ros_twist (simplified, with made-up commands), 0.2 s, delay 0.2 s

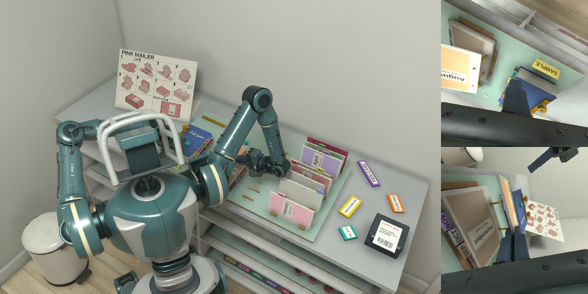R 211 -415 124, 83 48 -29, 25 15 96, 3. L 332 -222 147, 9 -41 -91, 76 62 -20, 0. Base. Camera -722 157 1233, 64 -34 -69, -47 -88 1

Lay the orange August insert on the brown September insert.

right_twist: {linear: {x: 0.003, y: 0.004, z: -0.017}, angular: {x: -0.06, y: 0.10, z: 0.00}}
right_gripper: {position: 0.000}
left_twist: {linear: {x: 0.000, y: 0.000, z: 0.000}, angular: {x: 0.00, y: 0.00, z: 0.00}}
left_gripper: {position: 0.000}
cmd_vel: {linear: {x: 0.000, y: 0.000}, angular: {z: 0.00}}
